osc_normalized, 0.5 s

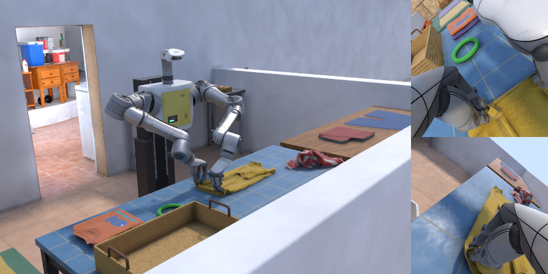R 515 -221 37, 0 10 -100, 0 100 10, 0, tips 17 40 135, 26 52 135, 3 53 136, -11 49 131. L 653 -228 38, 0 9 -100, 0 100 9, 0, tips 17 -42 135, 26 -55 136, 7 -56 136, -11 -52 131. Base. Camera 1877 -1523 810, -68 68 -28, 71 70 -3

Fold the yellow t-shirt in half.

[-0.002, 0.039, 0.217, -0.130, -0.001, -0.002, 0.99, 0.000, 0.000, 0.000, 0.000, 0.000, 0.000, 0.000, 0.000, 0.000, 0.000, 0.000, 0.000, 0.004, 0.040, 0.218, -0.131, -0.005, 0.001, 1.00, 0.000, 0.000, 0.000, 0.000, 0.000, 0.000, 0.000, 0.000, 0.000, 0.000, 0.000, 0.000, 0.000, 0.000, 0.000]
